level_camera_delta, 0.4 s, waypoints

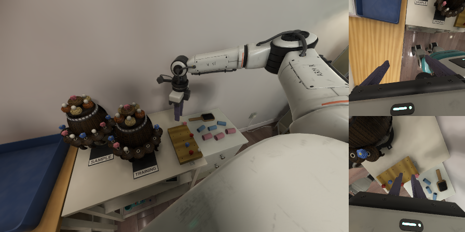R 22 437 435, 0 100 -1, 37 1 93, 30. L -333 88 -140, 0 100 0, 83 0 56, 128. Base. Head -34 45. Camera 600, 0 71 71, 100 0 0

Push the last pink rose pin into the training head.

R542570542501515500500 L500500500 B500500500
